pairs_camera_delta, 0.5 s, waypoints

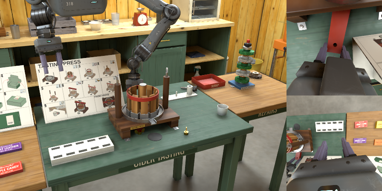R -353 -102 1138, 17 98 13, -85 21 -48, 47. L -47 32 1620, 3 99 10, -99 4 -9, 44. Base. Camera 1518, 1 -91 -42

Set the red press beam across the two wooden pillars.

R: position x=+0 y=-1 z=+0 | L: position x=+7 y=+28 z=-64 rotation rx=-0.4 ry=+0.0 rz=-0.1 grip=-10 | base forward=+0 left=+0 turn_left=+0.0
